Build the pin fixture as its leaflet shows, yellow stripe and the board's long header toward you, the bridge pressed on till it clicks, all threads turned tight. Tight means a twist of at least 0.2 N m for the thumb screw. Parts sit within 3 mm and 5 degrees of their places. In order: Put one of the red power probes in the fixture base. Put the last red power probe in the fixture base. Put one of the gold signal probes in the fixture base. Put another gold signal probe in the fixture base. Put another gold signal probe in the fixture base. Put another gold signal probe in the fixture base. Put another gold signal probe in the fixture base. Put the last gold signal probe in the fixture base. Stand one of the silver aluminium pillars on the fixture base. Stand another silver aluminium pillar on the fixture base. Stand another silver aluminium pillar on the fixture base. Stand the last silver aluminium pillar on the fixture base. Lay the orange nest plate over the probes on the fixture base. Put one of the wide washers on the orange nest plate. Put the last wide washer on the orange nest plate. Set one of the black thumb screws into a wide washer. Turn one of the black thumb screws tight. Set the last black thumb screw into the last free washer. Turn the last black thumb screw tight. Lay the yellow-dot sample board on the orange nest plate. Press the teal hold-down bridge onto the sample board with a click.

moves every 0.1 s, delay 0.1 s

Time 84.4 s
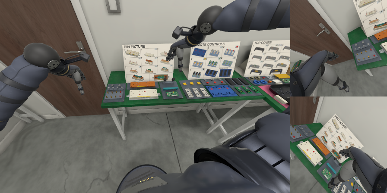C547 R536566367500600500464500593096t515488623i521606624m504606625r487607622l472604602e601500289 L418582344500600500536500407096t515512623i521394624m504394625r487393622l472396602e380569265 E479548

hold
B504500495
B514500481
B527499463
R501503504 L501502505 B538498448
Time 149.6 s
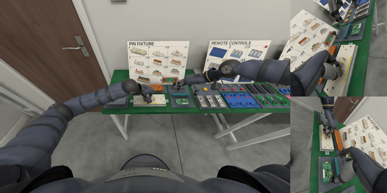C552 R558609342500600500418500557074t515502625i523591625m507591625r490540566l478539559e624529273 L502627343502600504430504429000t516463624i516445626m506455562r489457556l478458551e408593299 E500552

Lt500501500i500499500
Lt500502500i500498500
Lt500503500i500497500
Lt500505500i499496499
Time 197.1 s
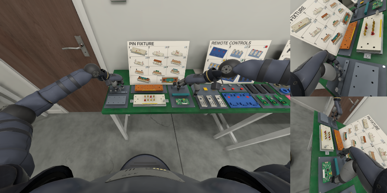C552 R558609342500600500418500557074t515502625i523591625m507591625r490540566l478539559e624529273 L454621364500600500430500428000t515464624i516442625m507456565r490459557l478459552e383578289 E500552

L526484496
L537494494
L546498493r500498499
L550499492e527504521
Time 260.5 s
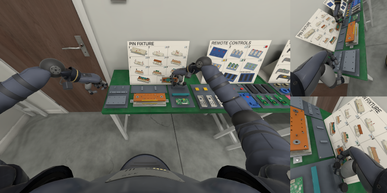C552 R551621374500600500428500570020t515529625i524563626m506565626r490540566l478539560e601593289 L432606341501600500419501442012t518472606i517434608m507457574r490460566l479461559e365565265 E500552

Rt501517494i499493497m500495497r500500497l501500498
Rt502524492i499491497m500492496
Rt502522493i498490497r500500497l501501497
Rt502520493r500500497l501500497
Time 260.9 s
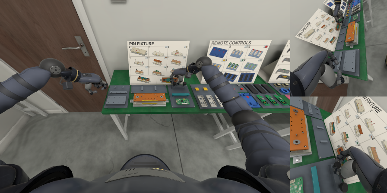C552 R551621374500600500428500570017t516532624i524563625m506565625r490540563l479539557e600594289 L432606341500600500419501442012t518472606i517434608m507457574r490460566l479461559e365565265 E500552

Rm499490496r500500497l501500497
Rr500500497l500500498
Rr500500497l500500498
hold
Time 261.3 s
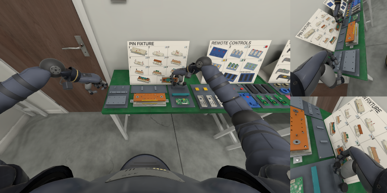C552 R551621374500600500428500570017t516532624i523563625m505565625r490540559l479539554e601594289 L432606341500600500419501442012t518472606i517434608m507457574r490460566l479461559e365565265 E500552

R500498500i499489496r500501498l500501498
R500495500
R500491500
R500488500r499501499l500501499
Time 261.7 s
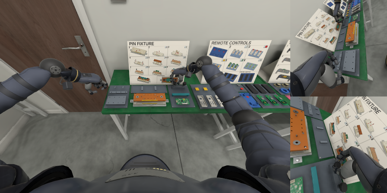C552 R551619374500600500428500570017t516532624i524563625m505565625r491541557l479540552e601593290 L432606341500600500419501442012t518472606i517434608m507457574r490460566l479461559e365565265 E500552

R500485500
R500482500
R500479499r500502499l500501499
R499478499
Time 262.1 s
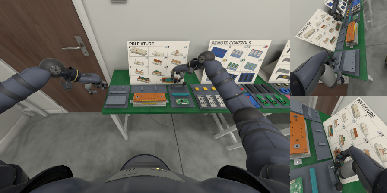C552 R551611374500600500428500570017t516532624i524563625m505565625r490542556l478542551e601590291 L432606341500600500419501442012t518472606i517434608m507457574r490460566l479461559e365565265 E500552

R497480496500498500500
R494484493500495500500
R490490489500492500500
R486495485500488500500
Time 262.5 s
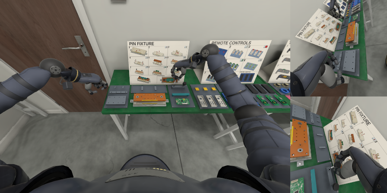C552 R548605371500600500424500565017t516532624i524563625m505565625r490543556l478542551e601588293 L432606341500600500419501442012t518472606i517434608m507457574r490460566l479461559e365565265 E500552

R483498482499486500500
R481499480499485500500
R479500478500484500500
R478500476500482500500
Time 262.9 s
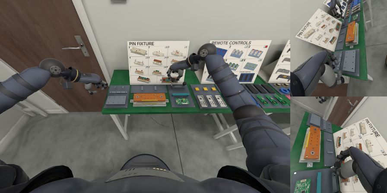C552 R540605363500600500411500546017t516532624i524563625m505565625r490543556l478542551e600589293 L432606341500600500419501442012t518472606i517434608m507457574r490460566l479461559e365565265 E500552

R478500476499482500500
R478500477499482501500
R480500479500481501500
R482500481500481500500
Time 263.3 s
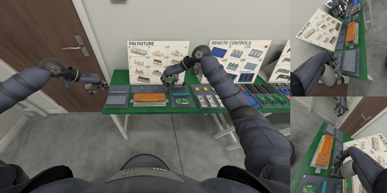C552 R530605352500600500401500516017t516532624i524563625m505565625r490543556l478542551e597590294 L432606341500600500419501442012t518472606i517434608m507457574r490460566l479461559e365565265 E500552

R485500484500482500500
R488501487499482500500
R491503491499482500500
R494505493500483500500
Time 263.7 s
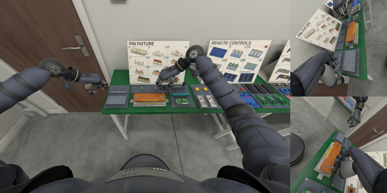C552 R525605347500600500400500493017t516532624i524563625m505565625r490543556l478542551e593590297 L432606341500600500419501442012t518472606i517434608m507457574r490460566l479461559e365565265 E500552

R497505496500484500500
R499505498500486500500
R499504500500487500500
R500503500500489500500
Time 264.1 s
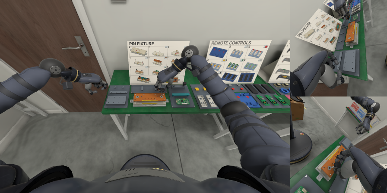C552 R524608346500600500404500471017t516532624i524563625m505565625r490543556l478542551e590590299 L432606341500600500419501442012t518472606i517434608m507457574r490460566l479461559e365565265 E500552

R500501500500493500500
hold
R500500500
hold
hold
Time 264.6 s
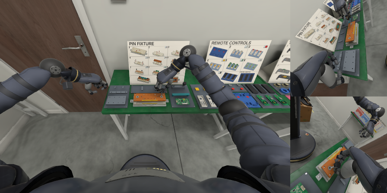C552 R524608346500600500406500465017t516532624i524563625m505565625r490543556l478542551e589589300 L432606341501600500419501442012t518472606i517434608m507457574r490460566l479461559e365565265 E500552

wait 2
R501500499
R501501499
R501501499
R501501499
R501502499
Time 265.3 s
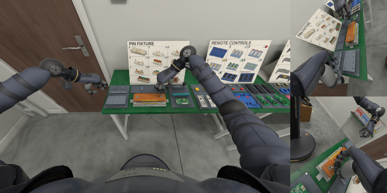C552 R525608345500600500406500465017t516532624i524563625m505565625r490543556l478542551e589590300 L432606341500600500419501442012t518472606i517434608m507457574r490460566l479461559e365565265 E500552

R501503500
R500503500
R500503500
R500504500
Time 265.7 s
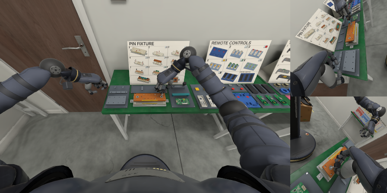C552 R525610345500600500406500465017t516532624i524563625m505565625r490543556l478542551e589590299 L432606341500600500419501442012t518472606i517434608m507457574r490460566l479461559e365565265 E500552

R500504500
R500504499
R500503499
R500502500t501519494i497489496m501489495
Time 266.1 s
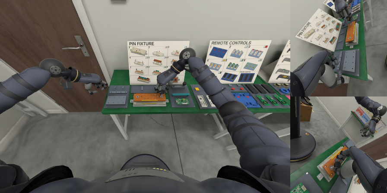C552 R525611345500600500406500465017t516532624i524563625m505565625r490543556l478542551e590591299 L432606341501600500419501442012t518472606i517434608m507457574r490460566l479461559e365565265 E500552

hold
hold
Rt502520493m500491496
hold
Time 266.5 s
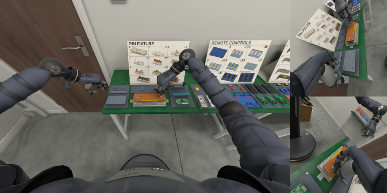C552 R525612345500600500406500465017t515531624i523562625m507564624r490543556l478542551e589591299 L432606341500600500419501442012t518472606i517434608m507457574r490460566l479461559e365565265 E500552

hold
R501504500
R501508500
R501510500
R500509500
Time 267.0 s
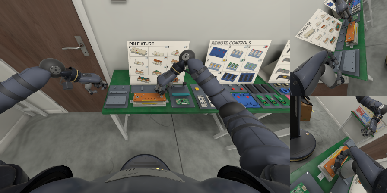C552 R525614345500600500406500465017t515531624i523562625m507564624r490543556l478542551e590592298 L432606341501600500419501442012t518472606i517434608m507457574r490460566l479461559e365565265 E500552

R500507500
R500505500
R500504500
R501504499500504500500
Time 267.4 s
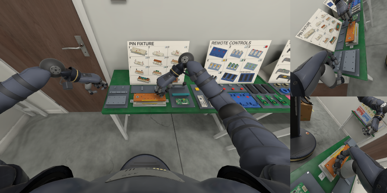C552 R525617345500600500406500465017t515531624i523562625m507564624r490543556l478542551e590593297 L432606341501600500419501442012t518472606i517434608m507457574r490460566l479461559e365565265 E500552

R501503499500522500500
R500501500500541500500
R501500499500550500500
R501500500500552500500
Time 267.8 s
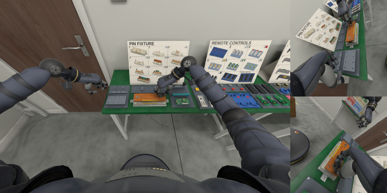C552 R525618345501600500400501505017t515532624i523562625m507565624r490543556l478542551e597597290 L432606341501600500419501442012t518472606i517434608m507457574r490460566l479461559e365565265 E500552

R501501500500552500500
R501501500501552500500
R501500500501552500500
R502500500500553500500
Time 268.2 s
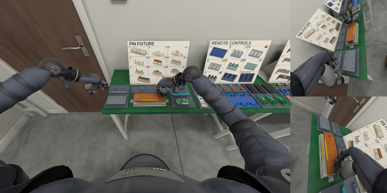C552 R525618345500600500432500573017t515532624i523563625m507566624r490543556l478542551e599602283 L432606341501600500419501442012t518472606i517434608m507457574r490460566l479461559e365565265 E500552

R502501501500553500500
R502500501500552499500
R502500500500545499500
R503500500500539499500
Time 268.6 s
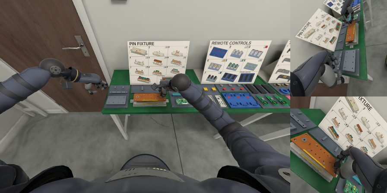C552 R525618345499600500501500600017t516532624i523563625m507565624r490543556l478542551e586608287 L432606341501600500419501442012t518472606i517434608m507457574r490460566l479461559e366565265 E500552

R501500500500534499500e483489520
R500500500500527499500e511454536
R502500499500522499500e522435541
R503500499499520500500e514438534 Le500497501
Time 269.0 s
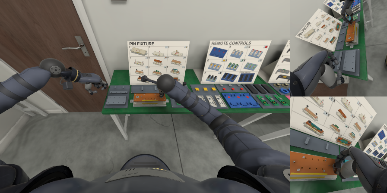C552 R524618346500600501545499589017t516532624i523563625m507565624r490543556l478542551e586594299 L432606341500600500419501442012t518472606i517434608m507457574r490460566l479461559e365565265 E500552

R503500499498520500500e503447526 L500499500
R503500499498519500500e496454521
R503501499499526500500e488453521
R503501499499538500500e477446523
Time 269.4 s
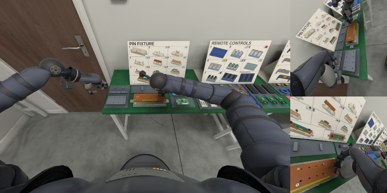C552 R524618346499600501569500572017t517532624i523563625m507564624r490543556l478542551e584573309 L432606341501600500419501442012t518472606i517434608m507457574r490460566l479461559e365564265 E500552

R503500499499547500500e470449520
R503500499498551500500e469461514
R503500498498543500500t499521493i499490497m499493497e473476509
R502500498499523499500
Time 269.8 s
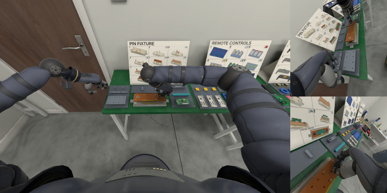C552 R525618346499600501599500512017t517531624i523562625m507563624r490543556l478542551e573556316 L432607341501600500419501442012t518472606i517434608m507457574r490460566l479461559e366564265 E500552

hold
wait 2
Rt499512497i499495499m500496499
Rt500501500i500499500m500499500
Rt500499500i500501500m500501500
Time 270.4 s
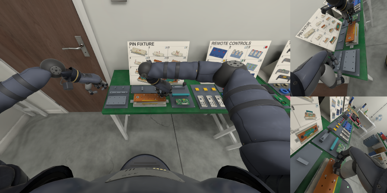C552 R525618346500600501600500500018t517530625i524562625m507563624r490543556l478542551e571556316 L432607341501600500419501442012t518472606i517434608m507457574r490460566l479461559e365564265 E500552

Rt500498500i500503500m500503500
Rt499498499i500505500m500505500
Rt499497499i500505500m500505500r500499502l500499501
Rt498497499i500504500m500503501r500500504l500498504
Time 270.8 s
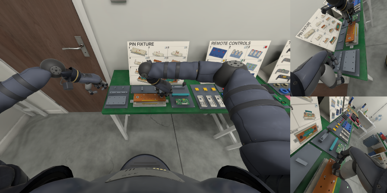C552 R525618346501600501600499500026t517525625i524565625m507567624r490543556l478542551e571556316 L432607341501600500419501442012t518472606i517434608m507457574r490460566l479461559e365564265 E500552

Ri500503500r500499503l501497504
R500500500500490501500t498500500m500501501r500498506l501499505e503489500
R500500500500469501500t499501500
R500499499500453500500r500499505l500500503e523479494
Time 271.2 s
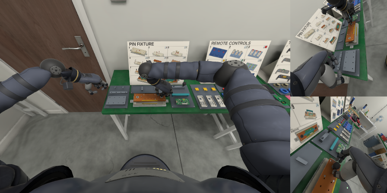C552 R525618346500600501599500512031t515523624i524569625m507569625r490541562l479539556e573552316 L432606341501600500419501442012t518472606i517434608m507457574r490460566l479461559e365564265 E500552

R500499499500447500500r500500502
R500500499500447500500r500500502l500500502
R500500499500447500500e538485484
R500500500500447500500
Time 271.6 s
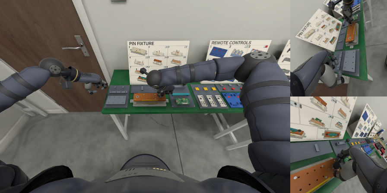C552 R525618345500600500562500579031t515524624i524569625m507569625r490540565l478539559e587544311 L432606341501600500419501442012t518472606i517434608m507457574r490460566l479461559e365564265 E500552

R500499500500447500500
R501500499500447500500e541494474
R501500500500447501500
R500500500500450501500e529492477
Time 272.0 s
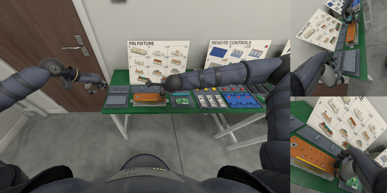C552 R525618345501600500487501599031t515524624i524569625m507569625r490540566l478539559e604541300 L432606341501600500419501442012t518472606i517434608m507457574r490460566l479461559e365564265 E500552

R501499500500458501500
R501499500499465501500
R500500501499468501500
R500500502500471501500
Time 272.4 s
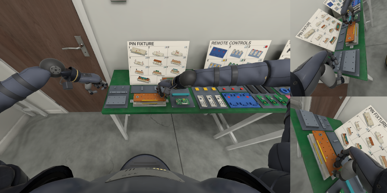C552 R525618345501600499432501574031t515524624i524569625m507570625r490540566l478539559e608537296 L432606341500600500419501442012t518472606i517434608m507457574r490460566l479461559e365564265 E500552

R500499501501474500500e495492502
R501499501501475500500
R500500501500475500500
R501501500499470500500
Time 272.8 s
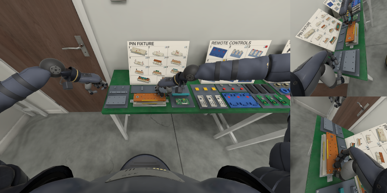C552 R525618346501600500409500542031t515524624i524569625m507570625r490540566l478539559e608539296 L432606341501600500419501442012t518472606i517434608m507457574r490460566l479461559e365564265 E500552

R501500500500465500500
R500500500500460501500e489525512
R499500499500454500500
R499500500500449500500e469515523
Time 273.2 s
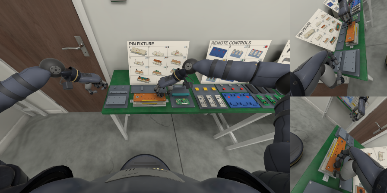C552 R525619345500600500402500480031t515524624i524569625m507570625r490540566l478539559e603551301 L432607341500600500419501442012t518472606i517434608m507457574r490460566l479461559e365565265 E500552

R500501500500447500500
R499500501500446500500e456504525
R500500500500446499500
R500499500501446499500
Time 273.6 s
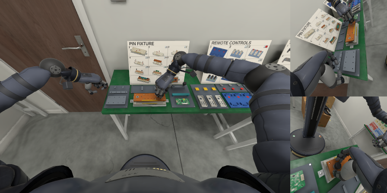C552 R525617345499600500437499422031t515524624i524569625m507570625r490540566l478539559e586553311 L432606341500600500419501442012t518472606i517434608m507457574r490460566l479461559e365564265 E500552

R500500500500446499500e455497515
R500500501500447498500
R500500501501447498500
R500501500501446499500e474492505
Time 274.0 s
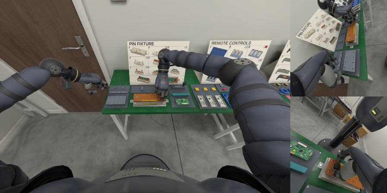C552 R525618345499600499511499401031t515524624i524569625m507570625r490540566l478539559e570553316 L432607341500600500419501442012t518472606i517434608m507457574r490460566l479461559e365564265 E500552

R501500501502446499500
R501499501502451499500e490486501
R501499501501470499500
hold
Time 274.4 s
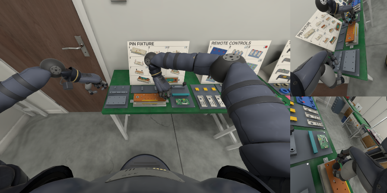C552 R525618345499600500575500434031t515524624i524569625m507570625r490540566l478539559e565549317 L432607341501600500419501442012t518472606i517434608m507457574r490460566l479461559e365564265 E500552

hold
R500501500t500505500i500496500m500495500
hold
Rm500495500
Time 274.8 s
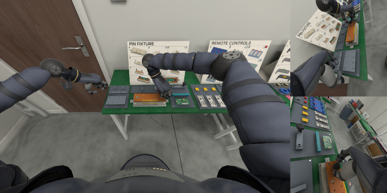C552 R525618345500600500577500436027t515525624i524567625m507567625r490540566l478539559e565549317 L432607341500600500419501442012t518472606i517434608m507457574r490460566l479461559e365564265 E500552

Rt500499500i500496500m500495500
Rm500495500
Ri500496500m500495500
Ri500496500m500499500
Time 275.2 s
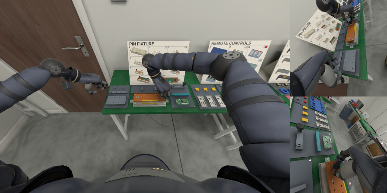C552 R525618345500600500577500436022t515524625i524562625m507561626r490540566l478539559e565549317 L432607341500600500419501442012t518472606i517434608m507457574r490460566l479461559e365564265 E500552

Ri500496500
Ri500496501
Rt500504499i499500500m500498499
Rt500509498i499498498m499495498r500500498l501500499
Rt501512498i499496498m499494498r500500497l501500497
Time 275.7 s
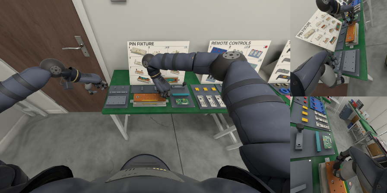C552 R525618345500600500577500436021t515525624i524560626m507561625r490540566l478539559e565549317 L432607341500600500419501442012t518472606i517434608m507457574r490460566l479461559e365564265 E500552

R500500500500505500500
R500499500500524500500t501510498r500500497l501500497
R501500500500543500500i499495498r500500497e508509499 Le500501500
R501500500500552500500l500500498
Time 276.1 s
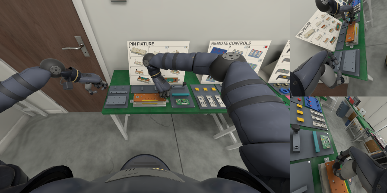C552 R525618346500600500560500420019t515527624i524560625m506560625r490540562l479540556e566551317 L432607341501600500419501442012t518472606i517434608m507457574r490460566l479461559e365565265 E500552

R501500500500554500500t501511497m500494497r500500497l500500498e523507496
R501500500500554500500t502512497i499494498m500493497l500500498
R502500500500553500500t502513497i499493498m500492497r500501497l500501498e537503490
R502500500500553501500t503513497l500501498
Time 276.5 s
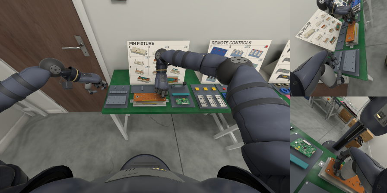C552 R525618345501600500485500401018t514527624i524560625m506561625r491540559l479540553e578553315 L432606341501600500419501442012t518472606i517434608m507457574r490460566l479461559e365564265 E500552

R502500500501554501500e547500482 Le500500500
R503500500501554500500r499501499l500501499
R503500500500554500500e546494476
R503500500500554501500
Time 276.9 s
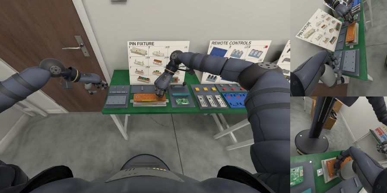C552 R525618345501600500413501450018t513528624i524560625m506561626r490541557l478541551e597552306 L432606341501600500419501442012t518472606i517434608m507457574r490460566l479461559e365564265 E500552

R504500500501553501500t504512497m500491496r500501499e538485473
R504500499501548501500e526479479
R503500499500542500500e515472485
R503500499500537500500e506465490
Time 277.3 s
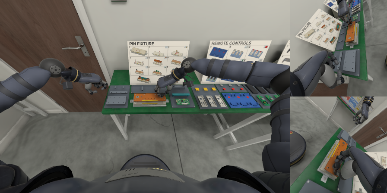C552 R525618346500600499402500519018t515529624i524561626m506562626r490542556l478541551e608544298 L432606341501600500419501442012t518472606i517434608m507457574r490460566l479461559e365564265 E500552

R503500498501530500500
R503500498501525500500t502510497i498491497r500501499
R503500497500523499500e491476500
R503501497499522499500e499494499
